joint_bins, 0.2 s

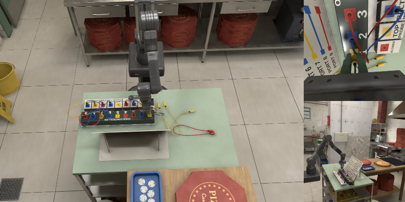R joints -6 42 90 7 48 -89, 545 5 105, 0 9 -100, -100 0 0, 13. Torso joints 537. Base. Camera 1490 17 1536, -58 1 -81, 3 100 -1

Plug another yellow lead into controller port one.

128 129 127 128 129 128 0 128 128 128 128
